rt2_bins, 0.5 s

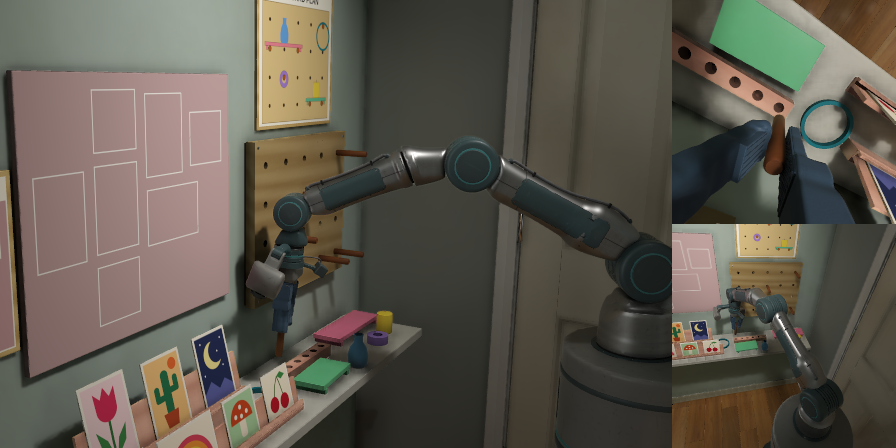R 629 441 135, 5 8 -100, -49 87 5, 14. Base. Camera -457 1544 665, 63 -75 -19, -76 -65 2

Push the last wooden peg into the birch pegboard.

0 124 120 174 178 78 116 255 128 128 128
